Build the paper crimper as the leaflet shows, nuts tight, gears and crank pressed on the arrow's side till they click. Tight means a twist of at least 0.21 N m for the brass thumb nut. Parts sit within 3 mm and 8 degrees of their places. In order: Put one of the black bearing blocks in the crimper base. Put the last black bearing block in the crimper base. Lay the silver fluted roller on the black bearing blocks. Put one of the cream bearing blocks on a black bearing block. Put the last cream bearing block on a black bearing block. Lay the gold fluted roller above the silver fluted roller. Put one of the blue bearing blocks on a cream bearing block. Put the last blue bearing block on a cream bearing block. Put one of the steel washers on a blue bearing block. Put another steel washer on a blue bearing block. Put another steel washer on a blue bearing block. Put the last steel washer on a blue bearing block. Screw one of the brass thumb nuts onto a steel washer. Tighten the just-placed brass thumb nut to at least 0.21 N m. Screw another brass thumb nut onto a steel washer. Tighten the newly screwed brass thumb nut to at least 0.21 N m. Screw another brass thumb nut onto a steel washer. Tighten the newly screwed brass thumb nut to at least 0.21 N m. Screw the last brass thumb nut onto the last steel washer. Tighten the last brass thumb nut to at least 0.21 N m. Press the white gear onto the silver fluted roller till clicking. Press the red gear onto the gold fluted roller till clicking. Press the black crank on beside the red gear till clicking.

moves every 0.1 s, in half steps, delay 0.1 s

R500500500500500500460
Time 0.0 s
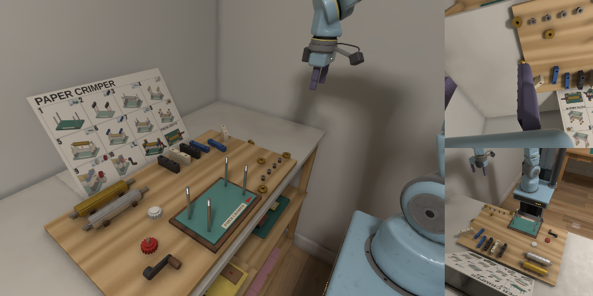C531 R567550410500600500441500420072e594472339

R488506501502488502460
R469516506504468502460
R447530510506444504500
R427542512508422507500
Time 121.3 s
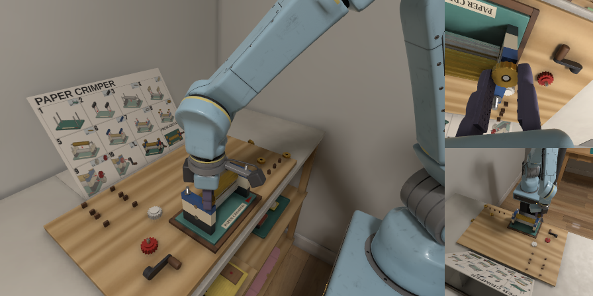C531 R496588334500600500481500402025e554481322

R491502507500618500500
R493502510500616500500
R495502512500616500500
R497502512500616500500
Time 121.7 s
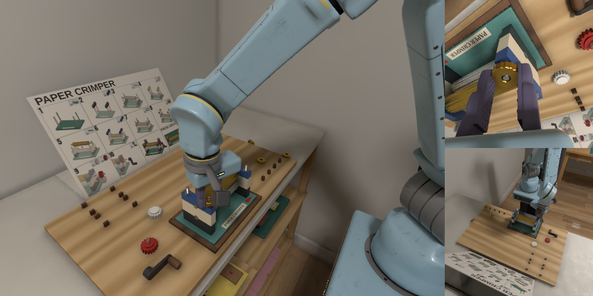C531 R494588335500600500412500452025e552483316

R499502512500618500500
R503502512500616500500
R505502512500616500500e489514459
R507502511500616500500
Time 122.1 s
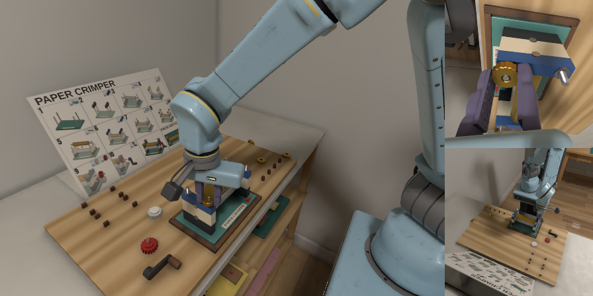C531 R493588338500600500407500537025e549485310

R509502509500614500500
R512502507500618500500
R512502505500618500500
R512502501500616500500
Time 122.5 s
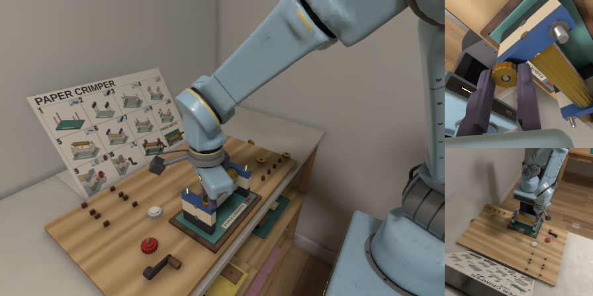C531 R495588340500600500469500595025e547488300

R512502499500616500500
R512502497500604500500
R508500497502584500500
R506500498502554500512
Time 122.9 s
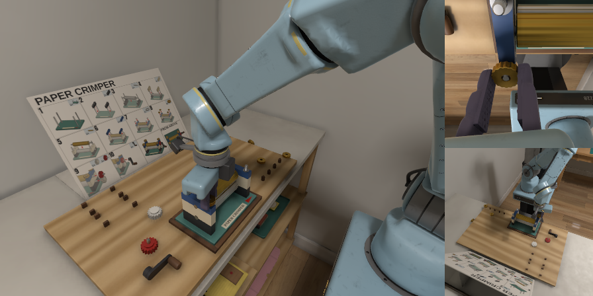C531 R498588339500600500547500588025e545493289

R502500498500524500500
hold
hold
R500502502502484500500
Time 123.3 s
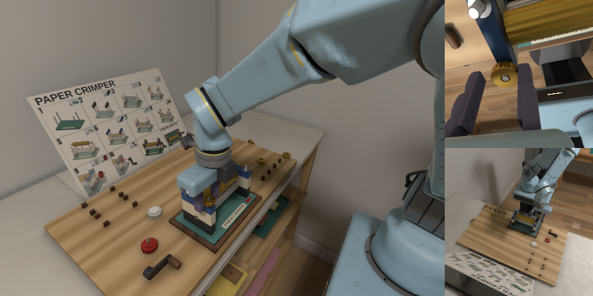C531 R498588339500600499562501578037e543496285

R499502508502460500500
R495500512500430500500
R489498509500402500500
R484498503500390500500
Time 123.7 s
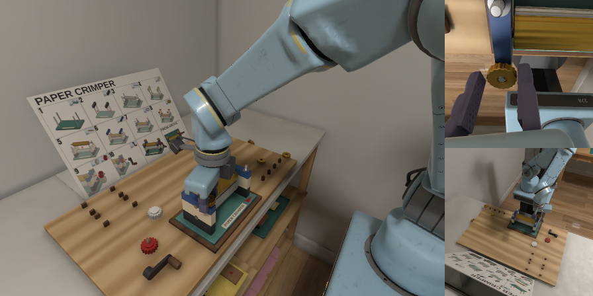C531 R498588341500600500527500596037e544493290

R482500499500386500500
R484500495500384498500
R487500491500384498500
R487500489500384500500
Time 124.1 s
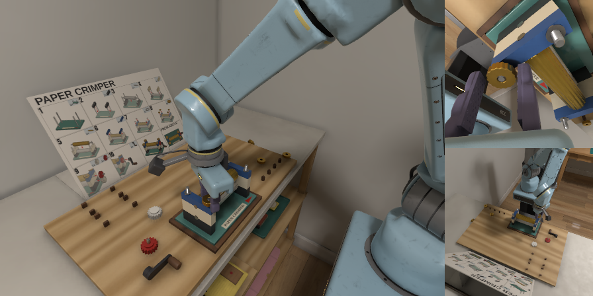C531 R494588340500600500444500583037e547488301

R489500487498386500500
R493500485500384500500
R497500482500384500500
R501500482500384500500
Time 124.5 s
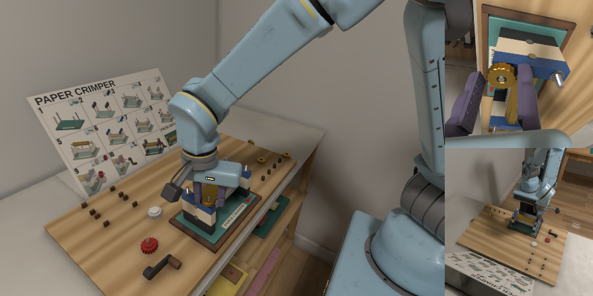C531 R492589337500600500401500510037e549485310

R503498484500386500500
R507500485500384500500
R511500487500382498500
R515500489500384498500
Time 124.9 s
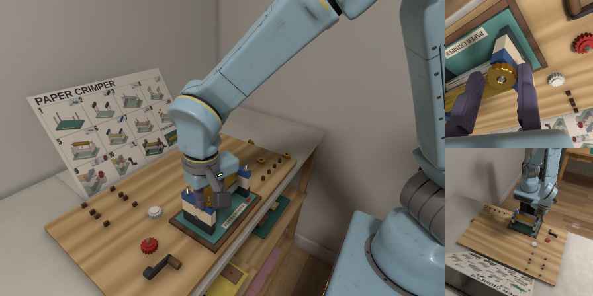C531 R493588334500600500428500431037e551483317

R515500493500384500500e514492521
R516500497500384502500
R518500499500384500500
R518500503500384500500
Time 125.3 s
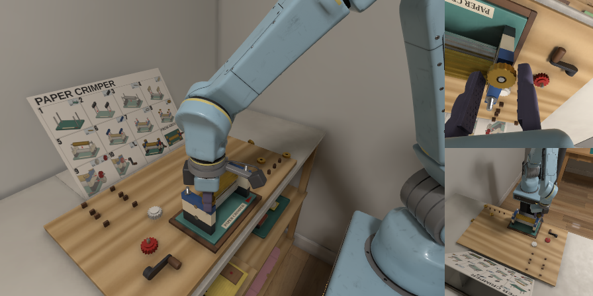C531 R497588333500600500507500400037e554481322

R514500507500388500500
R513500509500390500500
R511500513500388500500
R509500515500390500500
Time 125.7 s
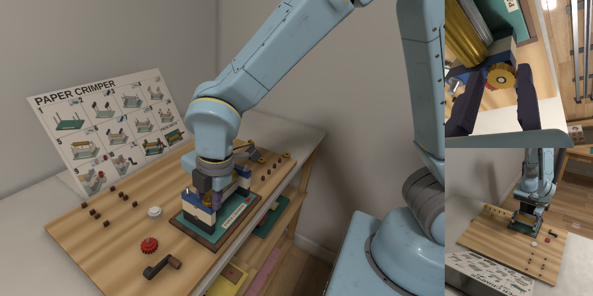C531 R500588334500600500579500439037e557480329

R505500514500394500500
R503500516500394500500
R499500516500392500500
R495500516500390500500e500504528
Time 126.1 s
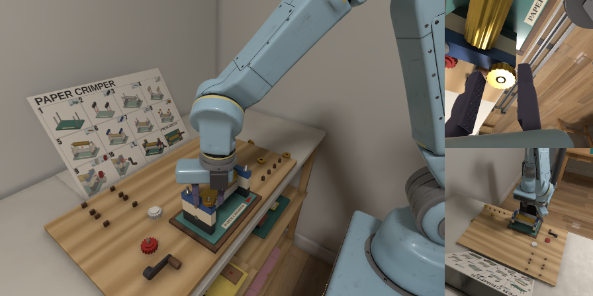C531 R501588338500600501599500515037e559480336

R491500513500390500500e498506528
R489500511500392500494e496508532
R489500507500406500500e496510528
R488500499500428500464
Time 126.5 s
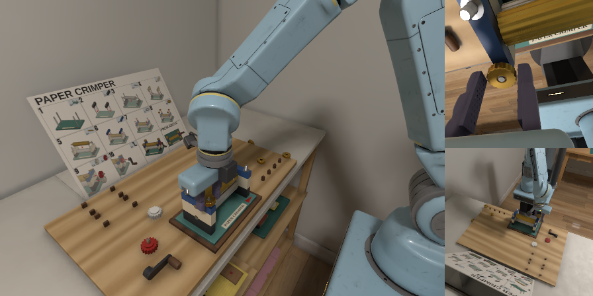C531 R499588340500600501557500582032e558482342

R492500497500460500500
R498500500500486498500
hold
hold
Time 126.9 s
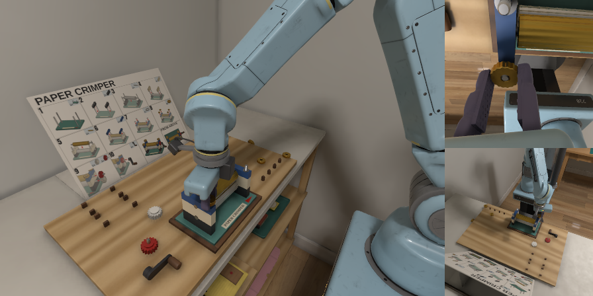C531 R498588340500600501534499594026e558483345

hold
R502500498500526500500
R506500498500556500500
R506500494500584502500
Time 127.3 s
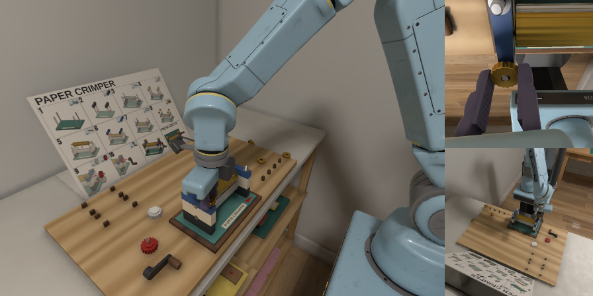C531 R498588340500600501546499589026e558483344

R509500493500602502500
R507500490500610500500
R507500488500610500500
R503500488500612500500
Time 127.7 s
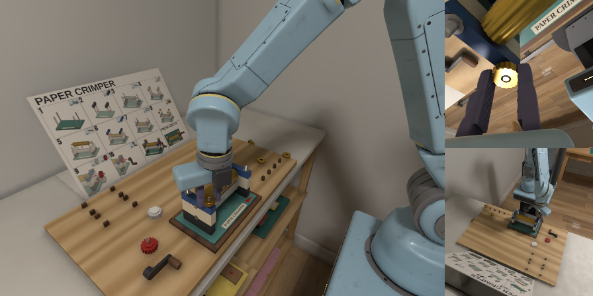C531 R499588338500600500594500533025e558481339

R501500488500612500500
R499500488500610500500
R497500488500610500500
R495500490500610500500
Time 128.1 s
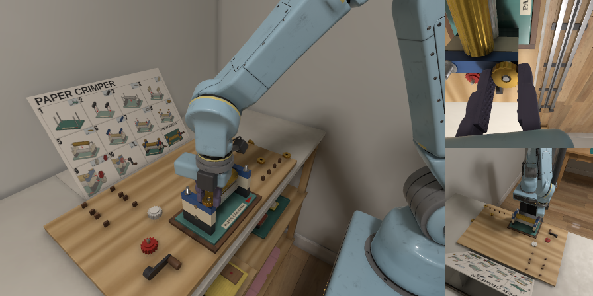C531 R499588335500600500588500452025e557480332

R493500491500610500500
R490500493500612500500e489502465
R488500495500616500500
R488500497500616500500
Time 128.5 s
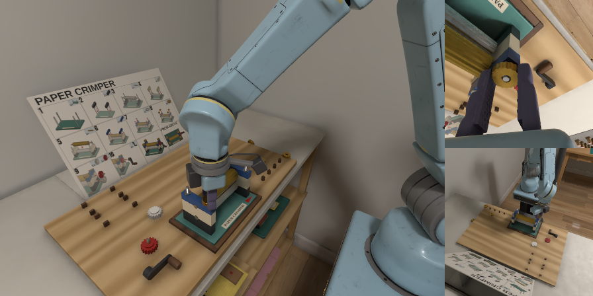C531 R497588334500600500524500403025e555481325

R488500501500618500500
R488500503500616500500
R489500507500616500500
R491500509500616500500
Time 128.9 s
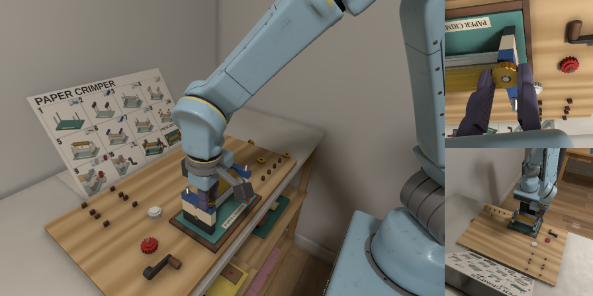C531 R495588334500600500441500420025e553482319

R493500512500616500500
R495500512500616500500
R497500514500618500500e487512463
R501500514500618500500
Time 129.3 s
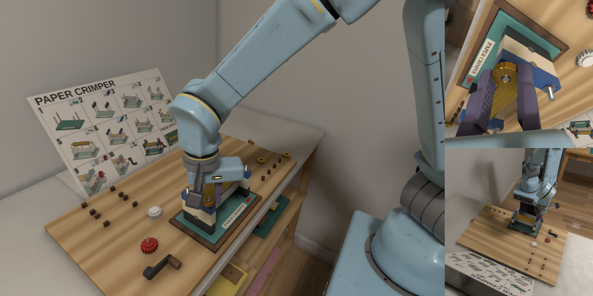C531 R493588337500600500400500494025e550484313

R503502512500616500500
R507502513502618500500
R509502511500616500500
R511502509500616500500
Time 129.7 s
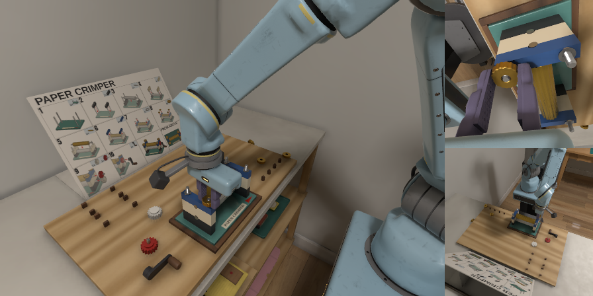C531 R494589339500600500432500573025e548486305

R512502507500614500500
R514502503500616500500
R514502501500616500500
R512500499500604500500
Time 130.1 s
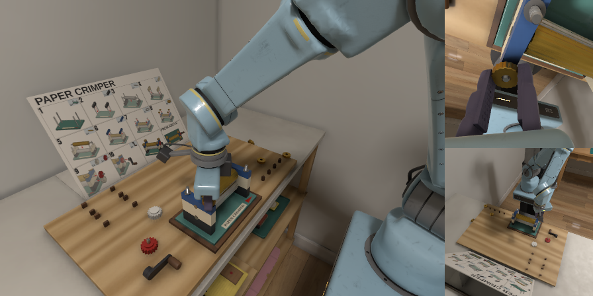C531 R497589340500600500512500599025e546490295

R510500497500584500500
R506500498500554500512
R504500500500524500500
hold
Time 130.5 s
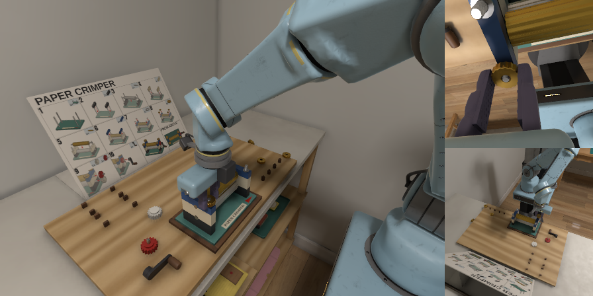C531 R498589339500600499561501579030e544495286

hold
R500502502502484500500
R499502508502460500500
R495500510500430498500
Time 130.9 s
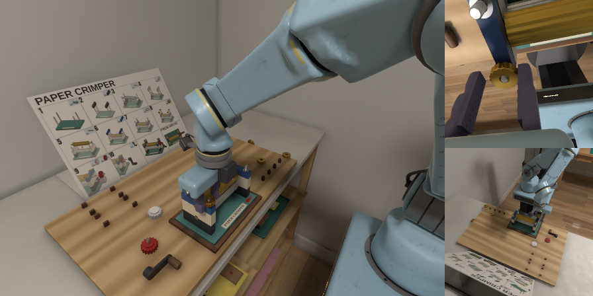C531 R498589340500600500555500583037e544495286

R487500507500402498500
R484498503500388500500
R482498499498384500500
R484500495500384500500
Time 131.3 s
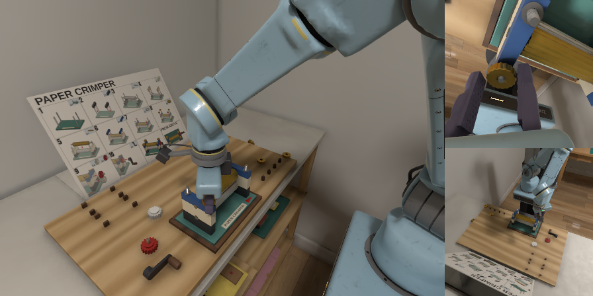C531 R496589341500600500485500599037e546490296

R485500491500384500500
R487498489500386500500
R489500487500386500500
R493500483500384500500
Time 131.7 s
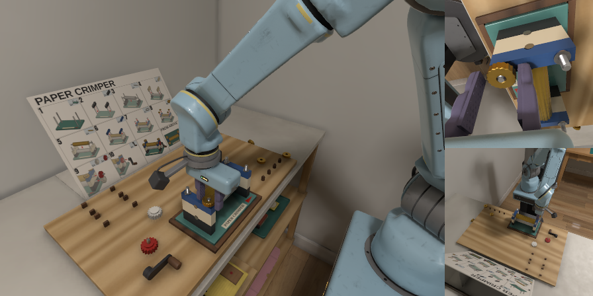C531 R493589339500600500415500552037e548486306

R497500482500382498500
R501500484500384498500
R503500484500386500500
R507500485500384500500e512492523
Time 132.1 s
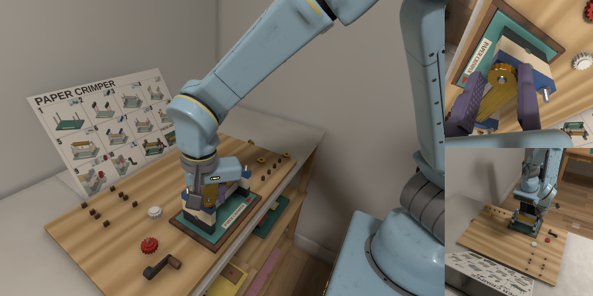C531 R492589335500600500405500468037e550484314

R511500487500386500500e512492521
R515500489500386500500
R517500493500384500500
R516500495500382500500
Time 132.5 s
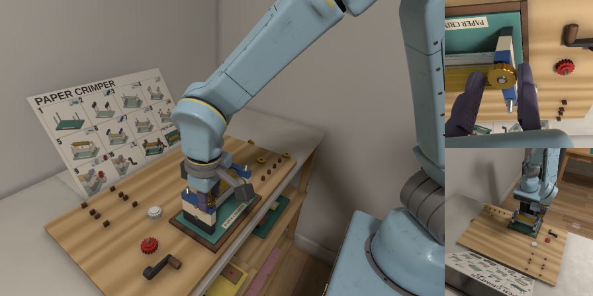C531 R495589333500600500464500407037e553482319

R516500499500384500500
R516500503500386500500
R515500507500388500500
R513498511500388500500
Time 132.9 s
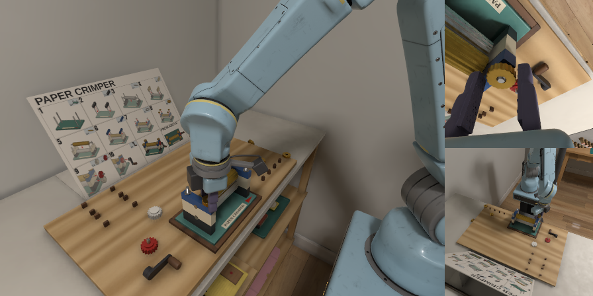C531 R498589333500600500547500412037e556481326

R511498513500388500500
R509500515500390500500
R507502515500392500500
R503502516500394500500e504502524
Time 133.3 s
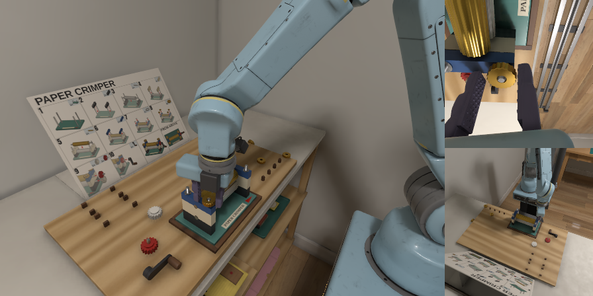C531 R501589336500600500597500475037e558480333

R499500516500392500500
R495498516500390500500
R491500515500390500500
R489500511500392500494
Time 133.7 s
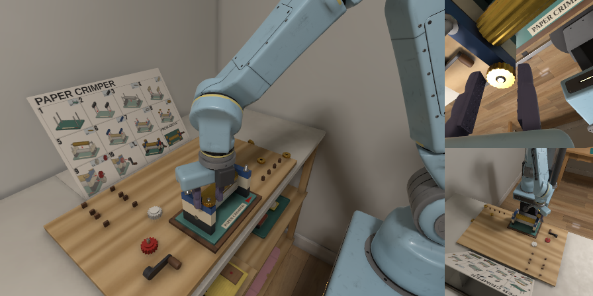C531 R500589339500600500584500554037e559481339

R488500505500408500500
R488500499500428500464
R492502497500458500500
hold
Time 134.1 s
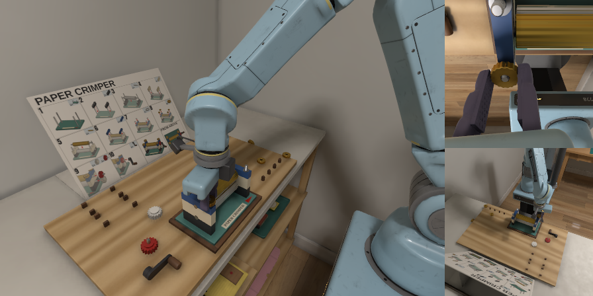C531 R498589340500600501536499593027e558483345

hold
hold
R500502500500500500500
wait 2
R504502498500528500500
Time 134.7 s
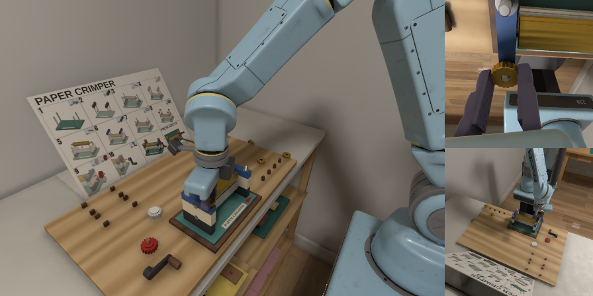C531 R497589340500600501534499594026e558483346

R506502496500558500500
R508502495500584500500
R509502493500602500500
R507502490500610500500
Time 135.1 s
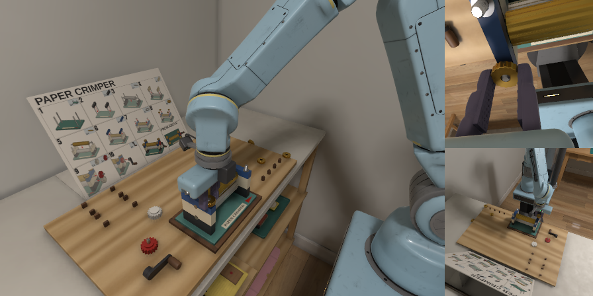C531 R499589339500600501566500575025e558482343

R505502490500610500500
R503502488500610500500
R501502488500612500500e495496462
R499502490500610500500
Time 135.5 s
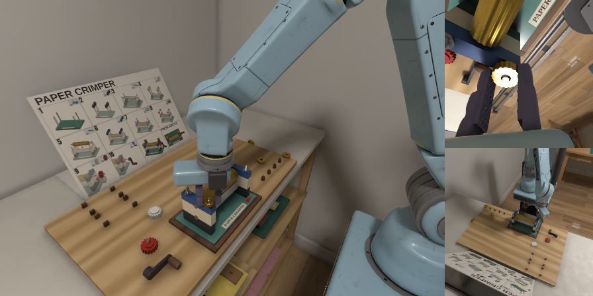C531 R499589337500600501600500502025e558481336

R497502490500612500500
R495502492500614500500
R493502491500612500500
R490502493500612500500
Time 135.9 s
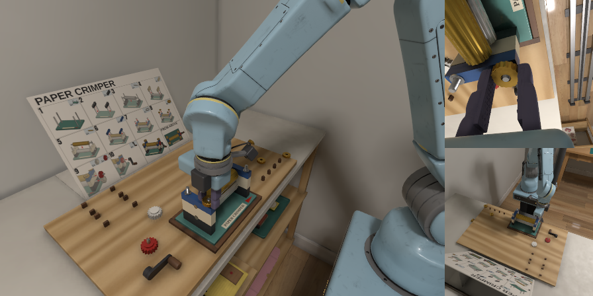C531 R498589334500600500569500428025e556481329

R490502495500616500500
R488502499500618500500
R488502501500616500500
R490502503500616500500
